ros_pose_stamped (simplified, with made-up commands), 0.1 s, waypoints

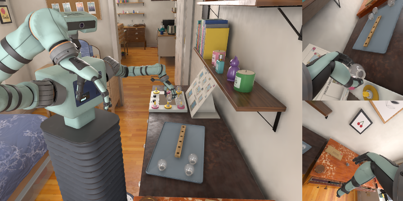R 452 -330 494, 0 0 -100, 100 0 0, 81, tips 13 -10 103, 18 89 104, 3 90 105. L 302 498 132, 0 -1 -100, -98 19 -1, 41, tips 13 -12 104, 18 -66 105, 3 -65 105. Base. Camera 810 -661 713, -44 78 -43, 88 48 -2
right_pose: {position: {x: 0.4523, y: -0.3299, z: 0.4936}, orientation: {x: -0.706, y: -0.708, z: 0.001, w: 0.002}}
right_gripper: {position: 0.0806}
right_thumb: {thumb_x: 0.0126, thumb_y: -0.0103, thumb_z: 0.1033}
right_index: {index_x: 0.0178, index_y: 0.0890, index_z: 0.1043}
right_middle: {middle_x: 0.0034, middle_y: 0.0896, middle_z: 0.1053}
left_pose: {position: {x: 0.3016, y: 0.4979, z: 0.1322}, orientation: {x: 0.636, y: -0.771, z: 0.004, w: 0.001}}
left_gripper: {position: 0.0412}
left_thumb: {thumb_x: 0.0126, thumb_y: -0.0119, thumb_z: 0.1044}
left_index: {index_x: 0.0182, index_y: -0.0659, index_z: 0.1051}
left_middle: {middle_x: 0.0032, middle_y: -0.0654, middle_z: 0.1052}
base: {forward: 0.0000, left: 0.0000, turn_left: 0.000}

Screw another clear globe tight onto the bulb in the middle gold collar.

right_pose: {position: {x: 0.4524, y: -0.3299, z: 0.4936}, orientation: {x: -0.707, y: -0.707, z: 0.000, w: 0.001}}
left_pose: {position: {x: 0.2782, y: 0.5367, z: 0.1316}, orientation: {x: 0.636, y: -0.771, z: 0.000, w: 0.003}}
left_gripper: {position: 0.0262}
left_thumb: {thumb_x: 0.0136, thumb_y: -0.0233, thumb_z: 0.1035}
left_index: {index_x: 0.0180, index_y: -0.0592, index_z: 0.1042}
left_middle: {middle_x: 0.0033, middle_y: -0.0608, middle_z: 0.1043}
base: {forward: 0.0002, left: 0.0001, turn_left: -0.001}
